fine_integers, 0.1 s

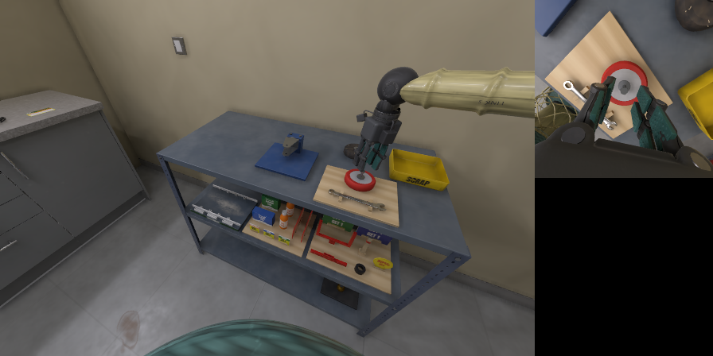R 721 -131 101, 0 0 -100, 44 -90 0, 38. Camera 131 25 467, 73 23 -64, 30 -96 0
72089,-13110,10118,-30561,-7126,-8,3804

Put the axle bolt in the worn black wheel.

72093,-13101,9440,-30603,-6925,-7,2204
